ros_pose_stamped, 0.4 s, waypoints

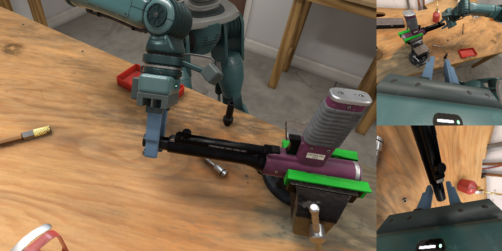R 558 -467 125, 46 -35 -82, 63 -53 57, 34. L 538 -12 320, 5 -84 -54, -100 -5 -1, 24. Base. Camera 869 -603 514, -60 39 -70, 49 87 6
right_pose: {position: {x: 0.5579, y: -0.4668, z: 0.1249}, orientation: {x: 0.862, y: 0.407, z: 0.140, w: 0.267}}
right_gripper: {position: 0.0341}
left_pose: {position: {x: 0.5380, y: -0.0123, z: 0.3199}, orientation: {x: 0.635, y: -0.606, z: 0.349, w: 0.327}}
left_gripper: {position: 0.0244}
base: {forward: 0.0000, left: 0.0000, turn_left: 0.000}

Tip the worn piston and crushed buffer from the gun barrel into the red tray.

right_pose: {position: {x: 0.5587, y: -0.4668, z: 0.1238}, orientation: {x: 0.862, y: 0.407, z: 0.140, w: 0.267}}
right_gripper: {position: 0.0001}
left_pose: {position: {x: 0.5379, y: -0.0123, z: 0.3199}, orientation: {x: 0.635, y: -0.606, z: 0.349, w: 0.327}}
